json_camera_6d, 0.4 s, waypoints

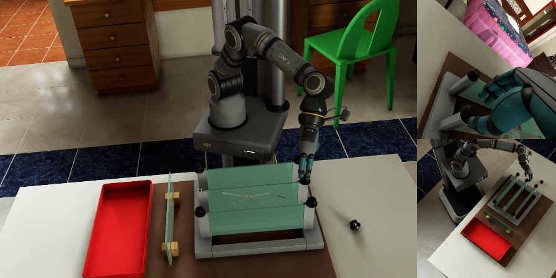R 252 81 1135, 2 83 56, -39 52 -76, 29, tips 12 18 105, 20 60 106, 5 60 106. Base. Camera 937, -9 -78 -61
{"arm": {"position": [0.252, 0.081, 1.135], "rotation": [0.920, 0.200, -0.336, -0.390, 0.523, -0.757], "gripper": 0.029, "thumb": [0.012, 0.018, 0.105], "index": [0.020, 0.060, 0.106], "middle": [0.005, 0.060, 0.106]}, "base": [0.000, 0.000, 0.000]}

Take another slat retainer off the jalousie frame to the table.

{"arm": {"position": [0.253, 0.098, 1.148], "rotation": [0.916, 0.199, -0.347, -0.399, 0.519, -0.756], "gripper": 0.029, "thumb": [0.013, 0.018, 0.105], "index": [0.020, 0.060, 0.106], "middle": [0.005, 0.060, 0.106]}, "base": [0.000, 0.000, 0.000]}
